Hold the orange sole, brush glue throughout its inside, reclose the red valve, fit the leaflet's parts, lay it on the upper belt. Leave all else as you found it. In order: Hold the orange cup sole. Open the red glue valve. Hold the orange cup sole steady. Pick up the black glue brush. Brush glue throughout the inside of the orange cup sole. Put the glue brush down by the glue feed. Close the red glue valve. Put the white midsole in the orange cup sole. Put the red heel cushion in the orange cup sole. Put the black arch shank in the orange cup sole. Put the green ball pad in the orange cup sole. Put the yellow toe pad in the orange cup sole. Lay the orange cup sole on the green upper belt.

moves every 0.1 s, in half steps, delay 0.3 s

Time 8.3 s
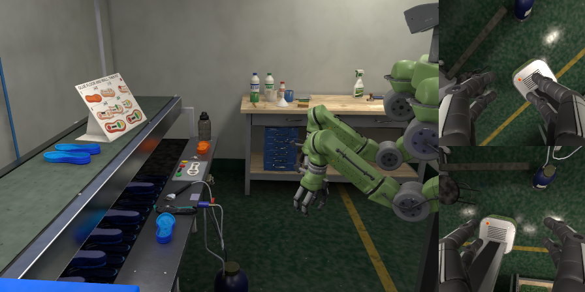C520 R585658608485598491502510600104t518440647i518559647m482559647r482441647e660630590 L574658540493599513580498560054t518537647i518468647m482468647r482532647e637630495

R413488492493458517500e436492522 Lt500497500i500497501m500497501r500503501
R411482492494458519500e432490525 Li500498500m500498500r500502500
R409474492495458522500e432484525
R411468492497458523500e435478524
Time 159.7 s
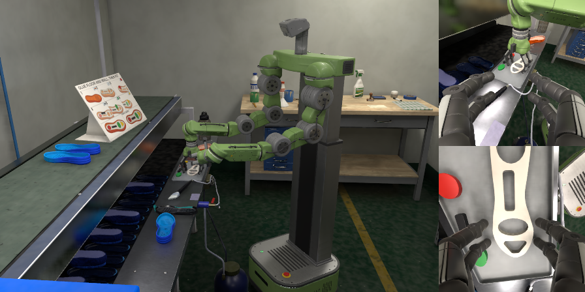C520 R457711749500600500597500476073t519455646i518545646m482545647r482456646e533647764 L473670689467544584593500536055t519536647i518464647m482464646r482536647e565643665

Rt500504500i500494500m500494500r500506500
Rt500505499i500492499m500492499r500508499
Rt500506499i500493499m500492499r500507499
hold
hold
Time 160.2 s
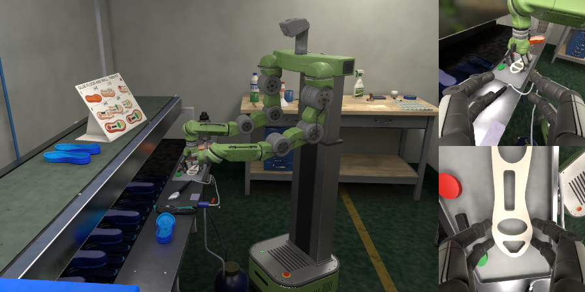C520 R457711749500600500597500476060t519462647i518538647m482539647r482463647e533647764 L473670689467544584593500536055t519536647i518464647m482464646r482536647e565643665

hold
R502484501
R502468501
R503448499
R504438502500502500500
R504434514500514500500
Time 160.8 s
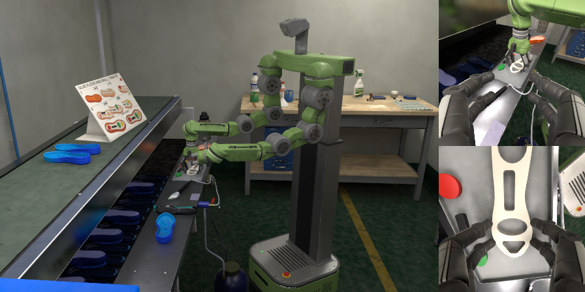C520 R457710749500600500597500476059t519463646i518537646m482538646r482464646e533647764 L473670689467544584593500536055t519536647i518464647m482464646r482536647e565643665

R506442531501532498500
R509464546501548498500
R510484558500560500500
R511498563500566500500
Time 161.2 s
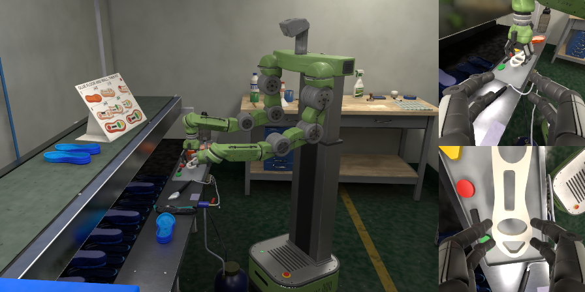C520 R457699750499600500596501473059t519463646i518537646m482538646r482464646e533643765 L473670689467543584593500536055t519536647i518464647m482464646r482536647e565643665

R510500565500566500500
R510502565501566498500
R511502563501566498500e504500518
R511500563500566500500e504508518 Le498500499
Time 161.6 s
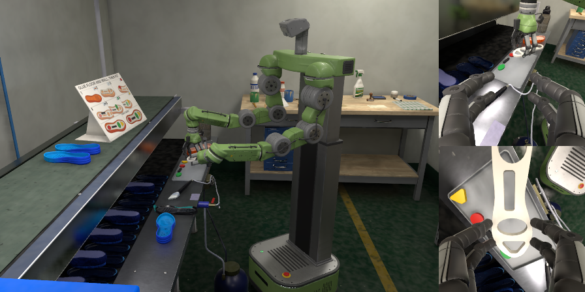C520 R459694761499600500578500437059t519463646i518537646m482538646r482464646e536639768 L473670689467543584593500536055t519536647i518464647m482464646r482536647e565643665

R513500564500566500500e505504516
R510500565500566500500e502498517
R510500565502566501500e500500516
R511502563503566499500e500506516
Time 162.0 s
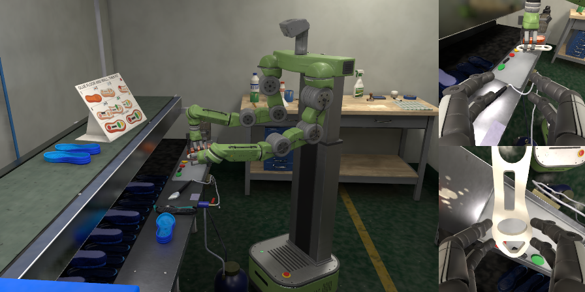C520 R460695775500600500540500408059t519463646i518537646m482538646r482464646e537640772 L473670689467543584593500536055t519536647i518464647m482464646r482536647e565644665

R511500563503566499500e498502517
R511500563500566500500e498498517
R511500563500566500500
R511500563500566500500
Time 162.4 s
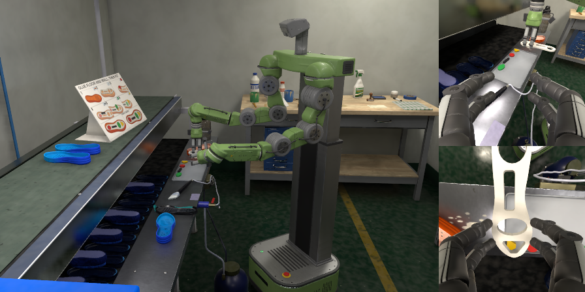C520 R462695788500600500493500400059t519463646i518537646m482538646r482464646e538640775 L473670689467544584593500536055t519536647i518464647m482464646r482536647e565643665

R511498563502566501500
R511500563502566501500
R511500563502566501500
R511500563500564500500
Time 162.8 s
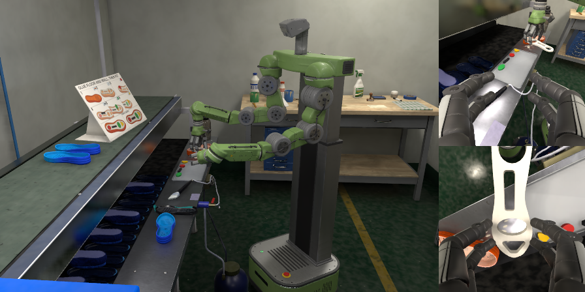C520 R464696802500600499448500415059t519463646i518537646m482538646r482464646e538639779 L473670689467544584593500536055t519536647i518464647m482464646r482536647e565643665

R511500563500566500500
R512500561500566500500
R512500561503566499500
R511500563503566499500
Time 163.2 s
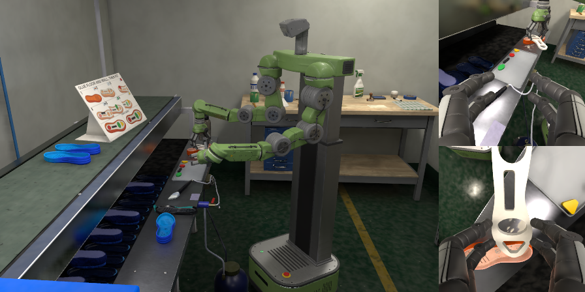C520 R466696815500600499414500449059t519463646i518537646m482538646r482464646e536637784 L473670689467544584593500536055t519536647i518464647m482464646r482536647e565643665

R513500564502566501500
R511498563502566501500
R511498563502564501500
R511500563502566501500
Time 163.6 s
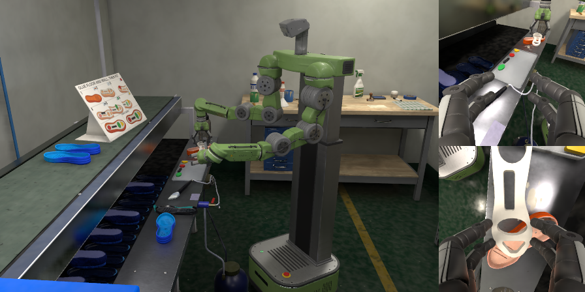C520 R468696828501600500400501494059t519463646i518537646m482538646r482464646e534634789 L473670689467544584593500536055t519536647i518464647m482464646r482536647e565643665

R512500561502564501500e489500533 Le498498499
R509498550502554501500
R508498536502540501500
R506498519500522500500
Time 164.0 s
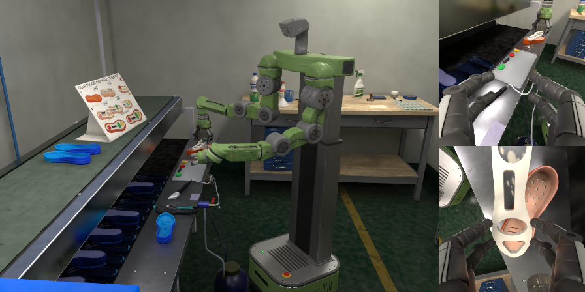C520 R470697842501600500409501541059t519463646i518537646m482538646r482464646e532632796 L473670689467544584593500536055t519536647i518464647m482464646r482536647e565643665

hold
R503496499502500501500
hold
hold
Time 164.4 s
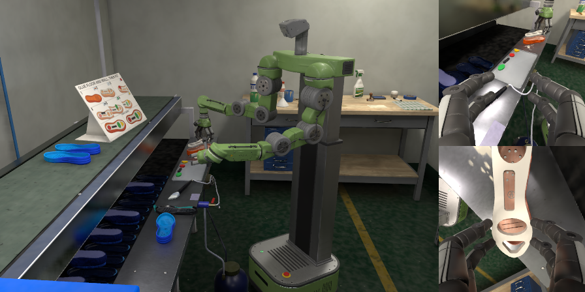C520 R471697850501600499425501566059t519463646i518537646m482538646r482464646e530631801 L473670689467544584593500536055t519536647i518464647m482464646r482536647e565643665

R500514500504498497500 Le498488499
R500530500506496494500
R500536500505496496500
R501530498504498497500
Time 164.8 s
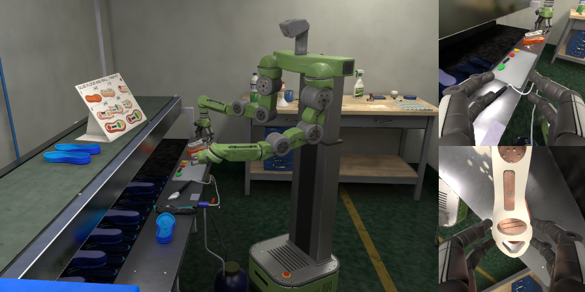C520 R471697850500600500425500566059t519463646i518537646m482538646r482464646e530631801 L473670689467544584593500536055t519536647i518464647m482464646r482536647e565643665

R501522498
R499516497
R501508498
hold
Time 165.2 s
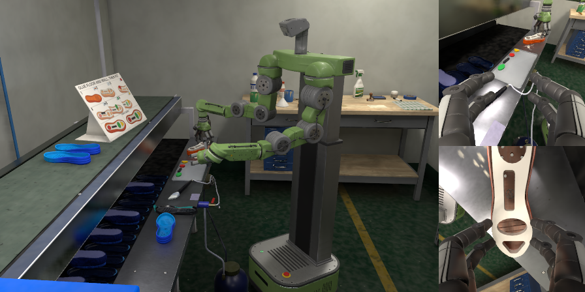C520 R471704850504600503424501565059t519463646i518537646m482538646r482464646e529633800 L472670689467544584593500536055t519536647i518464647m482464646r482536647e565642665

R504500497
hold
Rt500504500i500496500m500495500r500504500
Rt500501500i500498500m500498500r500501500
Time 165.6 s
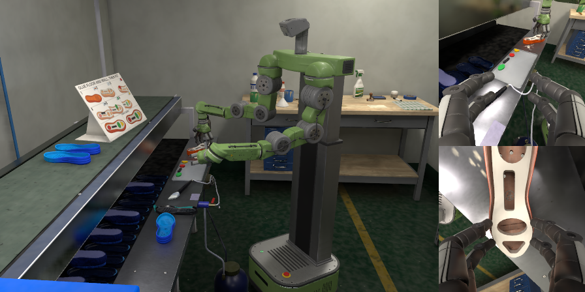C520 R470706850504600504424500565059t519463646i518537646m482538646r482464646e528634800 L473670689467544584593500536055t519536647i518464647m482464646r482536647e565642665

Rt500499500i500501500m500501500r500499500
Rt500499500i500501500m500501500r500499500
Rt500498500i500502500m500502500r500498500
Rt500497500i500503500m500503500r500497500
Rt500496500i500504500m500504500r500496500
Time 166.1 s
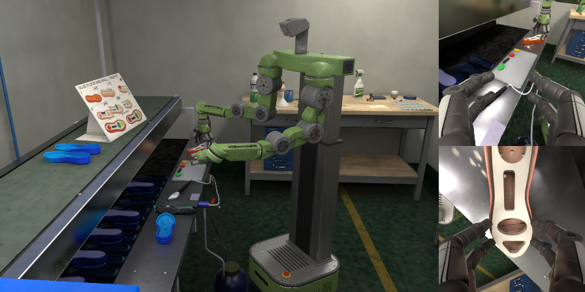C520 R470706850504600504424500565060t519462646i518538646m482539646r482463646e529634800 L473670689467544584593500536055t519536647i518464647m482464646r482536647e565642665

Rm500502500r500496500
Rm500501500r500497500
Rr500498500
hold
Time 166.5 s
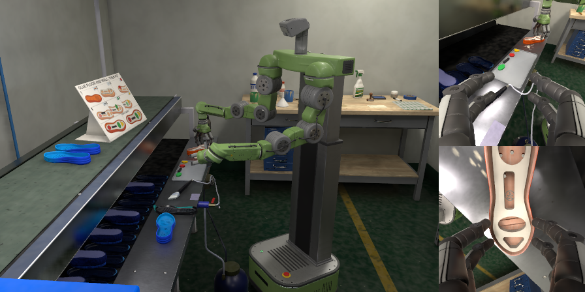C520 R470706850504600504424501565067t519458646i518541646m482542646r482460646e529634800 L473670689467544584593500536055t519536647i518464647m482464646r482536647e565642665

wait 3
R503494499
R503478499
R501460498498500504500
R494450490486502513500e508492507 Le498498499
R486452479474504522500
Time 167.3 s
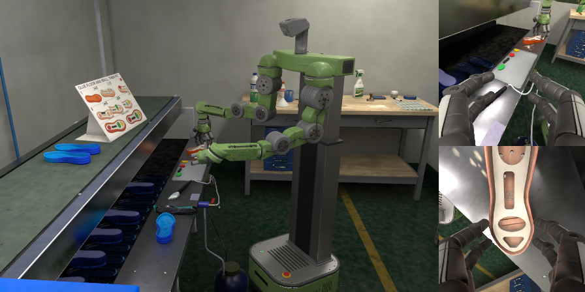C520 R470706850504600504424500565069t519457646i518542646m482543646r482458646e529634800 L473670689467544584593500536055t519536647i518464647m482464646r482536647e565642665

R484464475470504527500
R487478477471504523500
R494490485481502515500
R498494495
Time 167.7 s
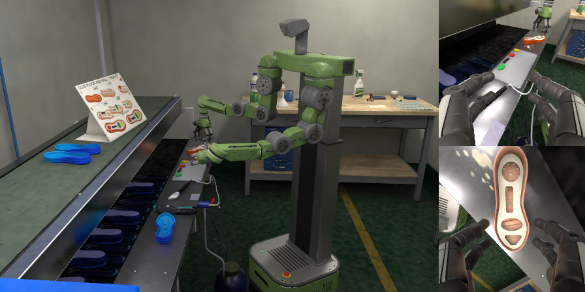C520 R468696847493599493425499566069t519457646i518542646m482543646r482458646e531632801 L473670689467544584593500536055t519536647i518464647m482464646r482536647e565642665

hold
hold
hold
hold
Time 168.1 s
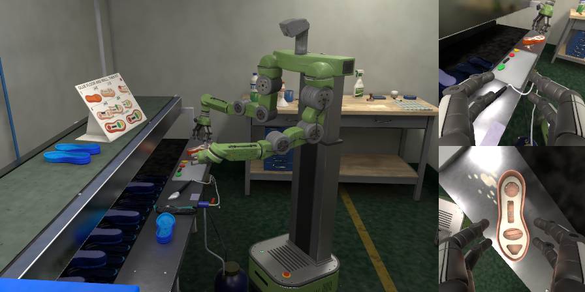C520 R466694844484597482426500567069t519457646i518542646m482543646r482458646e532631803 L473670689467544584593500536055t519536647i518464647m482464646r482536647e565641665

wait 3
R492498473499510502500t500506500i500494500m500494500r500506500
R479498446497520505500t500511500i500489500m500489500r500511500
R471498423496528507500t500512500i500488500m500488500r500512500
R465496413493532508500t500502500i500497500m500497500r500503500
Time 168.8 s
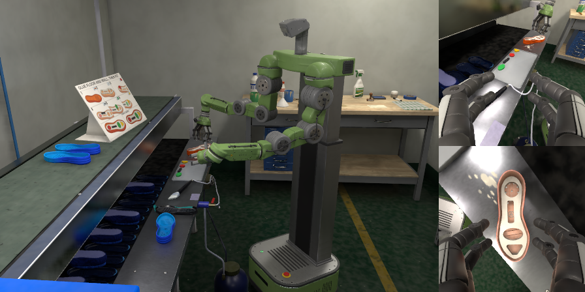C520 R466694844484597482426500567069t519457646i518542646m482543646r482458646e532631803 L473670689467544584593500536055t519536647i518464647m482464646r482536647e565641665

R463496405493534508500t500505499i500493499m500492499r500507499
R463498405493534508500t500504500i500496500m500496500r500504500
R463500405495534509500t500504500
R463498405495534509500t500500501i500500501r500500501
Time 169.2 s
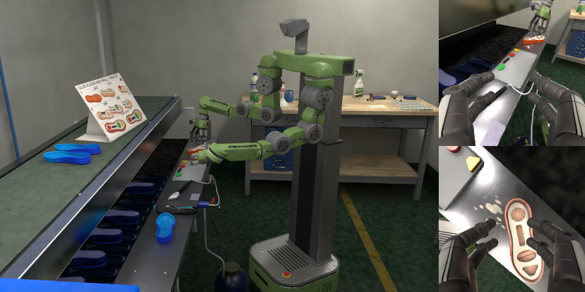C520 R459694828476596483442500581050t519467647i518532646m482533647r482467646e536633794 L473670689467544584593500536055t519536647i518464647m482464646r482536647e565641665

R463496405494536511500t500502500i500497500m500497500r500503500
R466498404496536511500t500501500i500500501m500500501r500501500
R466498404497534510500i500499500m500501500
R467498402497534510500i500501500m500501500r500499500
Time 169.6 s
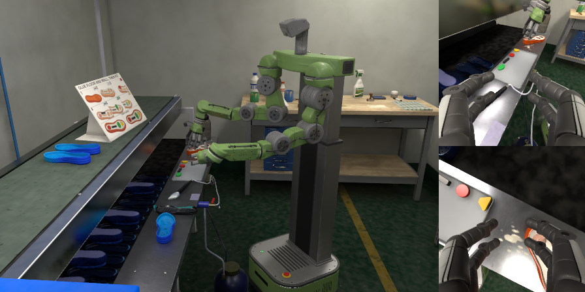C520 R450694808467594488464500593043t519471647i518529647m482528646r482471647e540634784 L472670689467544584593500536055t519536647i518464647m482464646r482536647e565641665

R466496404499534511500
R469500406499534511500
R473498419500530509500
R480498437499522506500
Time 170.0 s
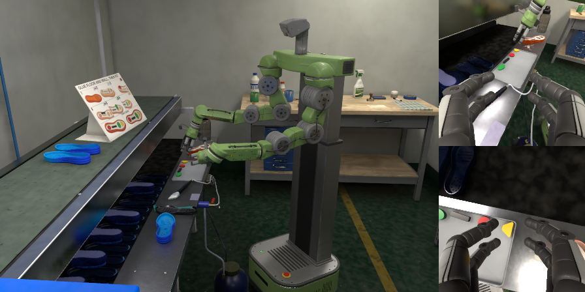C520 R442694788459591495489500599040t519472647i518528647m482528647r482472646e544635776 L473670689467544584593500536055t519536647i518464647m482464646r482536647e565641665

R490496465499512506500
hold
R503500499
hold
